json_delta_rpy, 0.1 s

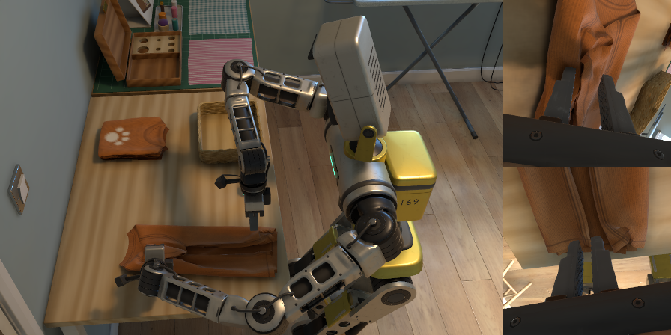R 309 13 112, 0 17 -99, -2 -99 -17, 10. L 575 52 39, 7 -76 -64, -3 -64 76, 25. Base. Camera 381 918 1271, -5 -69 -72, -100 7 0

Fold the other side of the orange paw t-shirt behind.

{"left": {"position": {"x": 0.1, "y": 1.0, "z": -0.5}, "rotation": {"roll": 0.0, "pitch": 0.0, "yaw": -0.3}, "grip": 0.16}}
